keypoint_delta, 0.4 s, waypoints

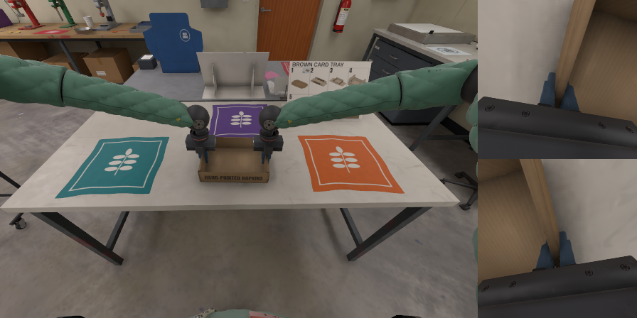R 113 563 547, 1 100 0, 100 -1 -2, 9. L -147 564 552, -1 100 0, 100 1 -2, 9. Base. Head 0 45. Camera 588, 0 71 70, 100 0 0

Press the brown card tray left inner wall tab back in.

R499502501477500500526499499 L500501502526500499474500500 B500500500 E500499
